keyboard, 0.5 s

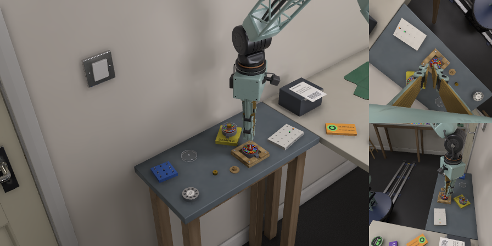R 150 908 1143, 0 100 0, -32 0 -95, 12. Camera 990, -4 60 80, 100 7 0

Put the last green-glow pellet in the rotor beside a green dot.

> d102 f1 w57
